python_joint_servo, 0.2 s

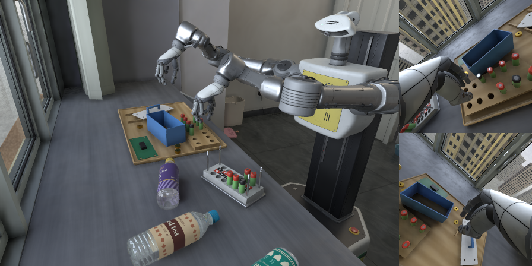R joints 58 82 -28 113 77 -86 43, 628 -417 205, 0 0 -100, 100 0 0, 22, tips 15 31 134, 26 69 135, 7 69 135, -11 43 72. L joints 98 19 -74 104 61 -95 101, 582 -170 107, 0 0 -100, -100 4 0, 22, tips 15 -31 134, 26 -70 136, 7 -70 135, -11 -43 71. Torso joints 482. Base. Camera 1076 702 521, -43 -79 -43, -88 48 0
right.servo_j([1.008, 1.437, -0.494, 1.965, 1.350, -1.493, 0.743])
right.gripper.move(0.022)
right.move_thumb(0.015, 0.031, 0.134)
right.move_index(0.026, 0.069, 0.135)
right.move_middle(0.007, 0.069, 0.135)
right.move_ring(-0.011, 0.043, 0.072)
left.servo_j([1.708, 0.329, -1.287, 1.811, 1.066, -1.655, 1.763])
left.gripper.move(0.022)
left.move_thumb(0.015, -0.031, 0.134)
left.move_index(0.026, -0.070, 0.136)
left.move_middle(0.007, -0.070, 0.135)
left.move_ring(-0.011, -0.043, 0.071)
torso.move(0.482)
base.move(0.000, 0.000, 0.000)

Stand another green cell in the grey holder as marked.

right.servo_j([1.011, 1.436, -0.494, 1.963, 1.351, -1.494, 0.742])
right.move_index(0.026, 0.069, 0.136)
right.move_middle(0.007, 0.070, 0.135)
left.servo_j([1.750, 0.214, -1.301, 1.711, 1.066, -1.626, 1.763])
torso.move(0.481)
